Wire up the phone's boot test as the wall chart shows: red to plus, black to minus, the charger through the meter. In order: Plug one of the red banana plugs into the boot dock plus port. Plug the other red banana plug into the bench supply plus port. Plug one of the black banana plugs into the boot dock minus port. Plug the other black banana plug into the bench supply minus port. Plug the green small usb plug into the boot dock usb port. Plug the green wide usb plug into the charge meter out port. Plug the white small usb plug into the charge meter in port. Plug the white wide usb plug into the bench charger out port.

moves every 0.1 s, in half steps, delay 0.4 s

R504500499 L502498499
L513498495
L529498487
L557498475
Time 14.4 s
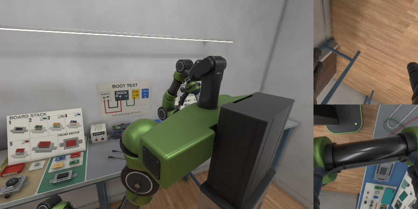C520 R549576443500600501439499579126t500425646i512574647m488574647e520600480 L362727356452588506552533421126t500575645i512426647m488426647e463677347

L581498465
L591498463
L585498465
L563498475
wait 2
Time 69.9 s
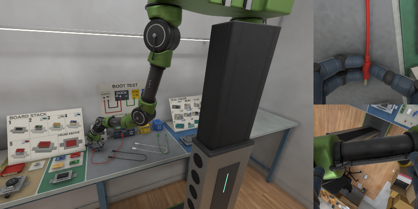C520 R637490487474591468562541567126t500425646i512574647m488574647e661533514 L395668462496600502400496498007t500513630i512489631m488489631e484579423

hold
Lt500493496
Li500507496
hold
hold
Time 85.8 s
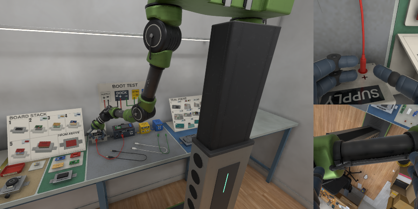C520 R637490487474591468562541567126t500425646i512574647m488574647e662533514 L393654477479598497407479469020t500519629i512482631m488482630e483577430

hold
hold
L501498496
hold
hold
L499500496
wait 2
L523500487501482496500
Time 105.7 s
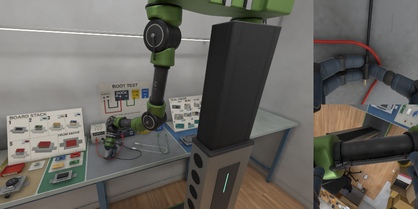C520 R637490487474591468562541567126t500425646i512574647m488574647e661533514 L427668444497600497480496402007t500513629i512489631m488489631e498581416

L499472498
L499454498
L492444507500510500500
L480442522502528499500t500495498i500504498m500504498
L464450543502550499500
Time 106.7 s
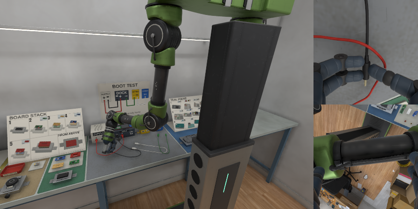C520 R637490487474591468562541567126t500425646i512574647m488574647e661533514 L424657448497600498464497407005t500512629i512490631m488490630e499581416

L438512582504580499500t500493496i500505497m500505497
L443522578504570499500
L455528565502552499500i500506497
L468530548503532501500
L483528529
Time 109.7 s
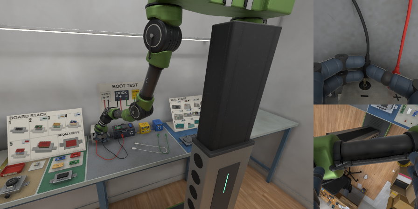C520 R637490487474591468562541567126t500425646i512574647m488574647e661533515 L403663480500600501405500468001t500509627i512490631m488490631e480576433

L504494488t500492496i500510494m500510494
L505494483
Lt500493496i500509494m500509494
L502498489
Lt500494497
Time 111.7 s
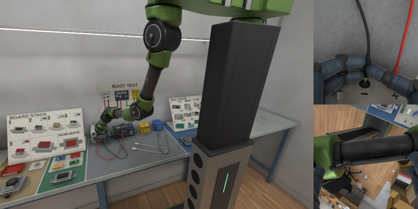C520 R637490487474591468562541567126t500425646i512574647m488574647e662533514 L403662481499600501407500463002t500510628i512491631m488491631e480576433

hold
L496498506t500492496i500510494m500510493
L494498508t500488493i500512492m500513491
L493496511t500488492i500513491
L492496513t500487492m500514491
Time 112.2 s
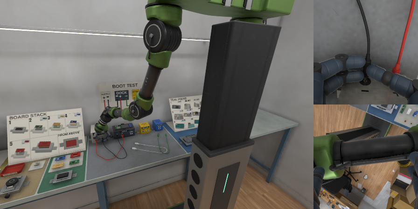C520 R637490487474591468562541567126t500425646i512574647m488574647e661533514 L403662482500600500407500463002t500510628i512491630m488491631e479575434

L492496513
L492496513
L493496515
L490496519
L488496521
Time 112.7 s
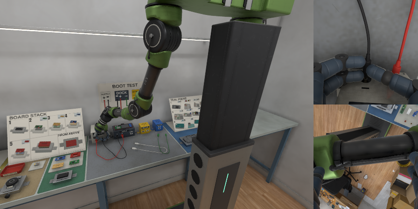C520 R637490487474591468562541567126t500425646i512574647m488574647e661533514 L402662483500600500407500463002t500510628i512491630m488491631e478575435

L488496521
Lt500485489i500512493m500512492
hold
hold
hold
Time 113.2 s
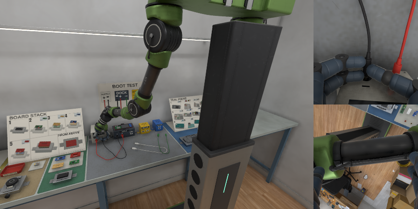C520 R637490487474591468562541567126t500425646i512574647m488574647e661533515 L402662484500600500407500464001t500510629i512491630m488491630e477574437

L488492519
L486490520
hold
L487490522
hold
L487490522
hold
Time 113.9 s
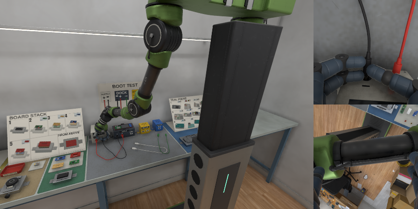C520 R637490486474591468562541567126t500425646i512574647m488574647e661533514 L402662484500600500407500464002t500510629i512491630m488491631e477574437

hold
L487492522
hold
L485494522
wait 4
L490494508t500492495i500506497m500507497
L494494496t500500501i500501500m500501500
L496494495t500502500i500499500m500499500
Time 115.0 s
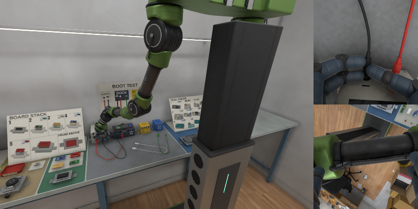C520 R638490486474591468562541567126t500425646i512574647m488574647e661533514 L402662484500600500407500464002t500510629i512491630m488491631e477574437

L498494494t500503500i500497500m500497500
Lt500505500i500496499m500496499
Lt500508500i500492500m500491499
Lm500491499
Lm500491500
Lm500494500
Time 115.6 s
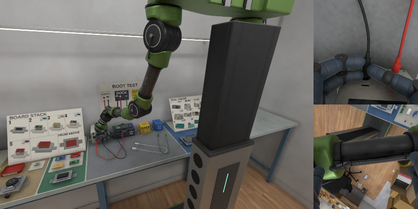C520 R637490488474591468562541567126t500425646i512574647m488574647e661533514 L402661484499600500407499464005t500512629i512489630m488489631e478575435

Li500499500
L499504498t500501501
L501508496499500498500
L502512493499502498500m500501500
L502512493m500502501
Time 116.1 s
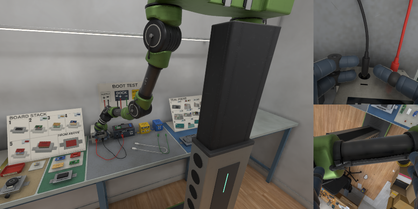C520 R637490487474591468562541567126t500425646i512574647m488574647e662533514 L401661483499600501407500464021t500519629i512482630m488479630e478575435

L502510493m500503501
L501508496m500503500
hold
hold
hold
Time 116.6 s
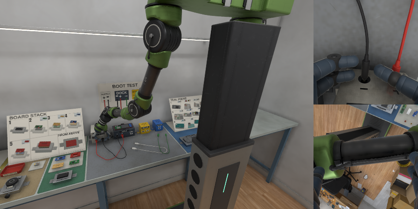C520 R637490487474591468562541567126t500425646i512574647m488574647e662533514 L402663483500600500407500464022t500520630i512482630m488479631e478574435

hold
Lt500495500i500505500m500505500
hold
Lt500495500i500505500m500505500
Lt500495500i500505500m500505500
Lt500495500i500505500m500505500
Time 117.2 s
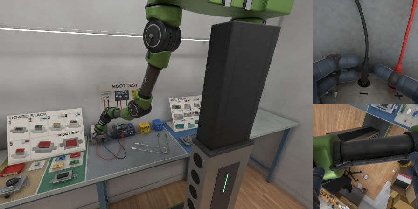C520 R637490487474591468562541567126t500425646i512574647m488574647e662533514 L402664482500600500407500464020t500519630i512483630m488482630e478574436

Lt500495500i500505500m500505500
Lt500497498i500502499m500502499
Lt500491493i500506496m500506496
Lt500485488i500511492m500511492
Lt500485488i500512492m500512492
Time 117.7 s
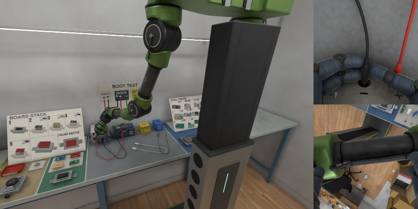C520 R637490487474591468562541567126t500425646i512574647m488574647e662533514 L402664483500600500407500464007t500513631i512489631m488488631e478574435

Lt500485490i500512493m500512493
L499498498t500486491
Lt500487492
Lm500513493
hold
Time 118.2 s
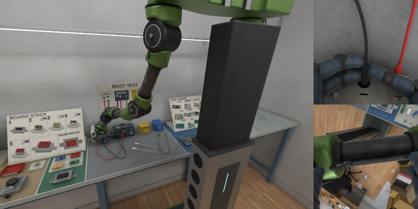C520 R637490487474591468562541567126t500425646i512574647m488574647e662533514 L402664482500600500407500464004t500510627i512489630m488489630e478574435

hold
L498498501
L496496506
L494496508
L494494513500500500500
L493494515
L492494518
L491496516
hold
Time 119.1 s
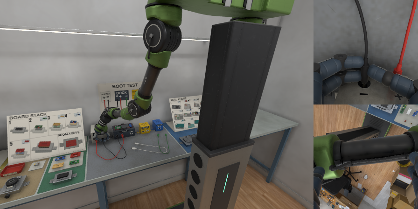C520 R637490487474591468562541567126t500425646i512574647m488574647e661533514 L402664482501600500407500464004t500510628i512489630m488489630e477574436

hold
L493494511
hold
hold
L495494504
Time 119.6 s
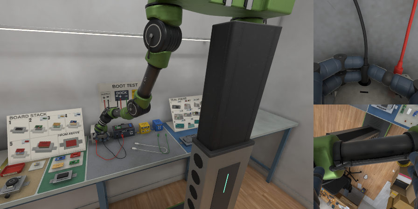C520 R637490487474591468562541567126t500425646i512574647m488574647e661533514 L401664483501600500406500465004t500510628i512489630m488489630e476574437

L497494499
L501494496
L500494494t500488493i500513493m500513492
hold
L501496496
hold
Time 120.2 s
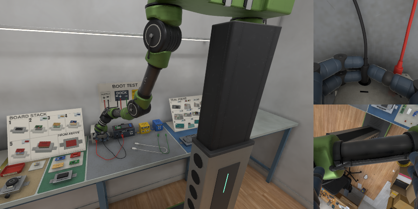C520 R637490487474591468562541567126t500425646i512574647m488574647e661533514 L401664483500600500406500465004t500510628i512489630m488489630e477574436

hold
hold
hold
Lt500493497i500506497m500507496
Lt500501500i500501500m500501500
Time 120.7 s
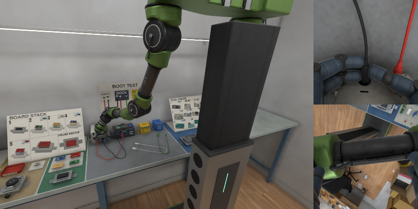C520 R637490487474591468562541567126t500425646i512574647m488574647e662533514 L402664483500600500406500465004t500510628i512490630m488489630e477574436

Lt500501500i500499500m500499500
Lt500503499i500498499m500498499
Lt500503499i500496499m500496499
Lt500506500i500493500m500494500
Lm500495500
Lt500504501
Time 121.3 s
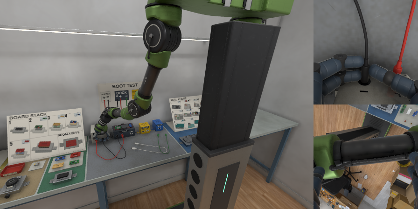C520 R637490487474591468562541567126t500425646i512574647m488574647e662533514 L402663483500600500407500465009t500513628i512488630m488487631e477574436

Lm500499500
Lt500501501
L501494496
L502484493
L503472490
L505460485
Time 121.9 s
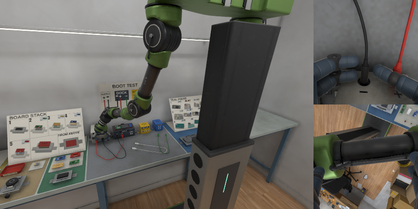C520 R637490487474591468562541567126t500425646i512574647m488574647e662533514 L402663483500600500407500464020t500519629i512482631m488481630e477574436

L505454485
L505454485
L504464488
hold
hold
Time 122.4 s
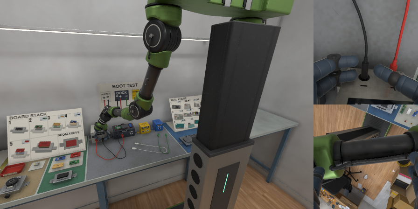C520 R637490487474591468562541567126t500425646i512574647m488574647e662533514 L402658481500600500407500464021t500519630i512482631m488481630e480576433

hold
hold
hold
L513498502500502500500
L530498506
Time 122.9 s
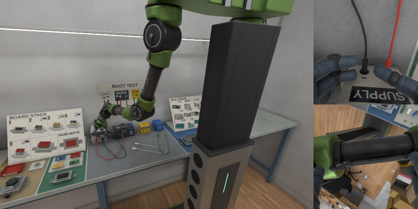C520 R637490487474591468562541567126t500425646i512574647m488574647e661533514 L403653480500600500407500464021t500519630i512482631m488481630e482577431

L563500516500506500500
L594500524501508502500
L621500529499508503500
L637500534499510503500
L647500537500510500500
L649500538500512500500
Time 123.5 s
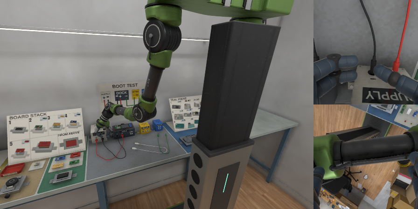C520 R637490487474591468562541567126t500425646i512574647m488574647e662533514 L413654483500600500405500467021t500519630i512482631m488481630e487578429

L649500538500510500500
L648500539500510500500
L649500538500510500500
L649500538500512500500
L649500538500512500500
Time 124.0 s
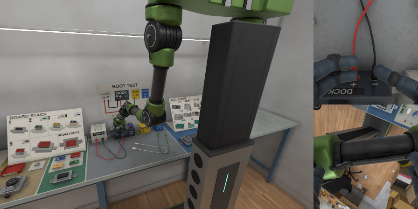C520 R637490487474591468562541567126t500425646i512574647m488574647e661533514 L439653490498600499404498474021t500519630i512482631m488481630e499581421

L649502538500512500500
L649502538500510500500
L649500538499510498500
L649500538499510498500
L650500540499512498500
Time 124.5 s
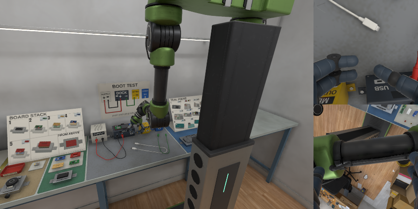C520 R637490487474591468562541567126t500425646i512574647m488574647e661533514 L469653498496600499402496481021t500519630i512482631m488481630e503581418

L650500540500512500500
L648500540500512500500
L638500536500510500500
L620502532501508497500
L588506521501506497500
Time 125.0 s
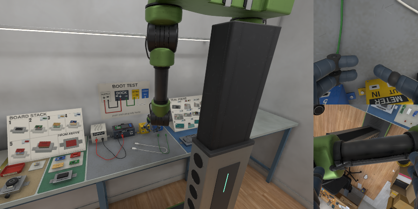C520 R637490487474591468562541567126t500425646i512574647m488574647e661533514 L499654506495600499401495489021t500519630i512482631m488481630e507581425

L555512512
L527514505
L511514500
hold
hold
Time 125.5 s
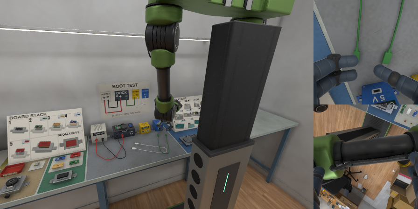C520 R637490487474591468562541567126t500425646i512574647m488574647e661533514 L522655512494600500400494494021t500519630i512482631m488481630e513578434

L499500498500500500500
hold
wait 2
L499512498500504500500
L499526498500508500500
L499538496500512500500
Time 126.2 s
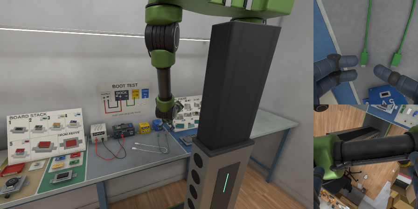C520 R637490487474591468562541567126t500425646i512574647m488574647e661533514 L523657512495600499400495494021t500519630i512482631m488481630e514578436

L501542496502514499500
L501540496
L501534496
L499526496
L499520496
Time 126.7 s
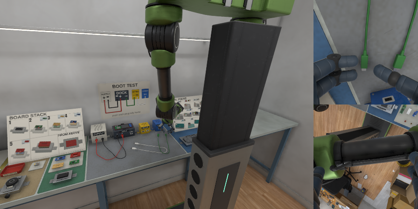C520 R637490487474591468562541567126t500425646i512574647m488574647e661533514 L523662512495600500400495500021t500519630i512482631m488481630e514578436

hold
L499506498
hold
L499502498
hold
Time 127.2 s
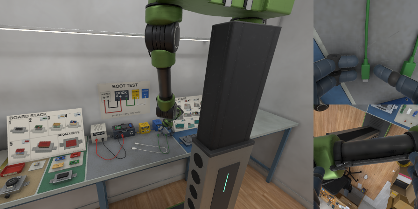C520 R637490487474591468562541567126t500425646i512574647m488574647e661533514 L523667512495600500400495502021t500519630i512482631m488481630e515577438

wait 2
L499496498500500506500t500495500i500505500m500505500
L499494498500500511500
L499494498500500511500t500495500m500505500
Lt500495500i500505500m500505500
Lt500495500i500505500m500505500
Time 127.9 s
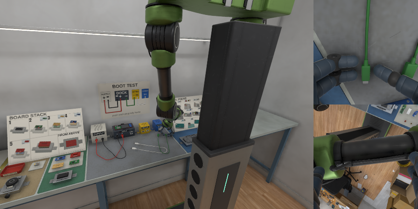C520 R637490487474591468562541567126t500425646i512574647m488574647e661533514 L523668512495600500400495502019t500519630i512482630m488482630e515577438

Lt500495500i500505500m500505500
L499498498t500500499i500505500m500501500
Lt500501499i500505500m500500499
Lt500497498i500501499m500503498
Lt500495498i500501498
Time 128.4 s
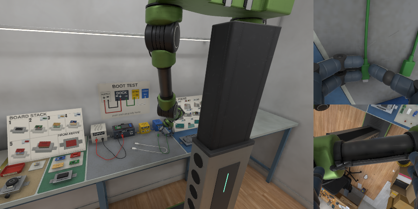C520 R637490487474591468562541567126t500425646i512574647m488574647e661533514 L523667512490599500401490502004t500511630i512490631m488489631e516577439

Li500501498m500503499
Lt500496499
Lt500496498i500502499m500504498
Lm500505498
Lt500495497
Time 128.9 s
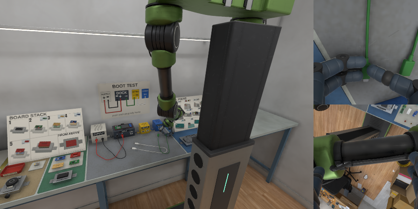C520 R637490487474591468562541567126t500425646i512574647m488574647e661533515 L523667512490599500401490502001t500510629i512493629m488489631e516577439

Li500501499m500506497
hold
Lt500494496i500502499m500507497
hold
Lt500493495m500507496
hold
Lt500492495i500502499m500508496
hold
L499496496t500491495i500502499m500510495
L499492496
L499486496t500490494i500502499m500511494
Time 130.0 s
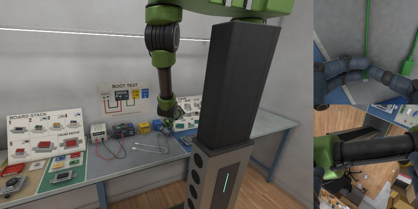C520 R637490487474591468562541567126t500425646i512574647m488574647e661533514 L523667512490599500401490502000t500509628i512497627m488489630e516577439

L499478498
L499472498t500490494i500503499m500513493
L499468498
L499468498
L499470498t500490494m500515492
L499474496
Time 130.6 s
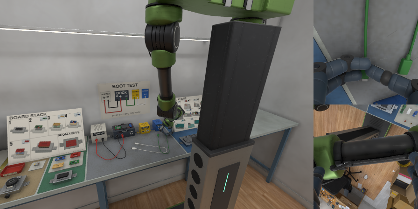C520 R637490487474591468562541567126t500425646i512574647m488574647e661533514 L523664512490599500401490502000t500508628i512498627m488488631e516577438

L499478498
L499482498
L499488498t500490494i500503499m500516490
hold
hold
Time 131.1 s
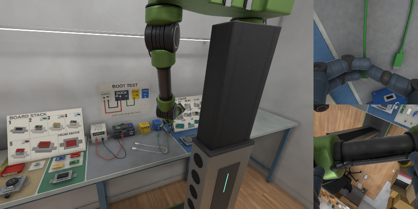C520 R637490487474591468562541567126t500425646i512574647m488574647e661533514 L523659512490599500401490502000t500507628i512499627m488488632e515578435

hold
Lt500491495i500506501m500517489
Li500491506
Li500489507
Lt500490494i500489506m500516489
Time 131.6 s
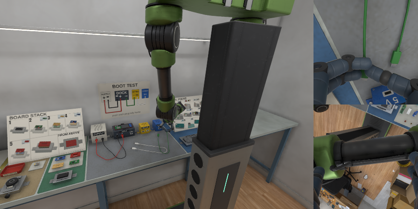C520 R637490487474591468562541567126t500425646i512574647m488574647e661533514 L523657512490599500401490502000t500507628i512499627m488488633e515578435

Li500488506
Li500488505
Li500488505
Li500492504
hold
